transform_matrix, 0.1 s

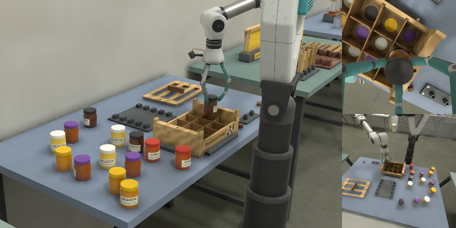R 317 -360 137, 0 -1 -100, -22 -98 1, 47, tips 0 -30 199, 26 14 199, -26 15 199. Base. Camera -217 1395 800, 34 -86 -37, -92 -38 3
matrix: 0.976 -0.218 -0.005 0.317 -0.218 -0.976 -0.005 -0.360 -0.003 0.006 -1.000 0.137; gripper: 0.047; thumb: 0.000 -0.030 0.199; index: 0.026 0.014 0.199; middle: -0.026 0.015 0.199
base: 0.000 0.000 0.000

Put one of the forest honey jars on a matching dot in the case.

matrix: 0.976 -0.217 -0.003 0.316 -0.217 -0.976 -0.006 -0.360 -0.002 0.006 -1.000 0.092; gripper: 0.032; thumb: 0.000 -0.018 0.196; index: 0.012 0.005 0.195; middle: -0.011 0.007 0.195
